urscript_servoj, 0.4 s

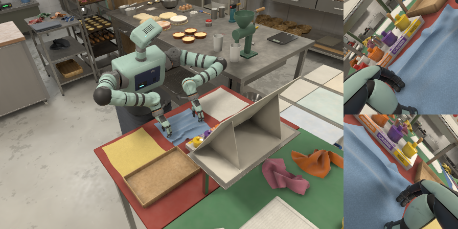R joints 116 58 -106 131 -152 84 -91, 477 -113 853, -1 0 -100, 100 -7 -1, 42, tips 12 10 105, 18 64 106, 4 64 105. L joints 85 58 -70 128 78 -101 118, 491 101 852, -1 0 -100, -100 8 1, 42, tips 13 -10 105, 18 -64 105, 3 -65 105. Torso joints 153. Base. Camera 1391 -661 1828, -66 43 -62, 59 80 -7
servoj([2.0281, 1.0157, -1.8546, 2.2826, -2.6508, 1.4687, -1.5927]) # right
rq_move(123) # right
set_thumb([0.012, 0.010, 0.105]) # right
set_index([0.018, 0.064, 0.106]) # right
set_middle([0.004, 0.064, 0.105]) # right
servoj([1.4829, 1.0062, -1.2303, 2.2254, 1.3681, -1.7672, 2.0548]) # left
rq_move(122) # left
set_thumb([0.013, -0.010, 0.105]) # left
set_index([0.018, -0.064, 0.105]) # left
set_middle([0.003, -0.065, 0.105]) # left
set_torso([0.153])
set_base([0.000, 0.000, 0.0000])

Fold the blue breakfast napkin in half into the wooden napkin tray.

servoj([2.0243, 1.0145, -1.8573, 2.2836, -2.6535, 1.4696, -1.5900]) # right
rq_move(212) # right
set_thumb([0.014, 0.029, 0.102]) # right
set_index([0.017, 0.053, 0.104]) # right
set_middle([0.004, 0.059, 0.104]) # right
servoj([1.4797, 1.0049, -1.2329, 2.2241, 1.3677, -1.7659, 2.0547]) # left
rq_move(227) # left
set_thumb([0.014, -0.035, 0.100]) # left
set_index([0.018, -0.050, 0.103]) # left
set_middle([0.003, -0.058, 0.104]) # left
